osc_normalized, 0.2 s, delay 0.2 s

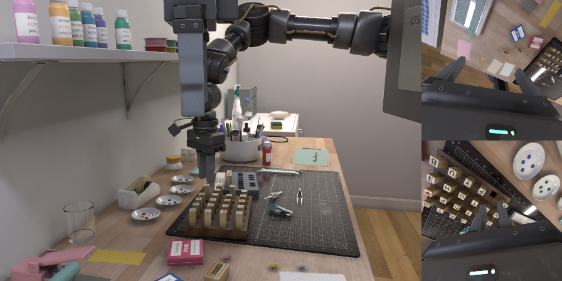R 568 -207 816, 0 0 -100, 61 -79 0, 24. L 559 298 1071, 0 0 -100, 0 -100 0, 110. Base. Camera 537 675 1106, 2 -98 -22, -100 -2 -2

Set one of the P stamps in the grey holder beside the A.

[0.015, 0.040, -0.041, 0.015, -0.010, 0.370, 0.56, 0.000, 0.000, 0.000, 0.000, 0.000, 0.000, -1.00, 0.000, 0.000, 0.000]
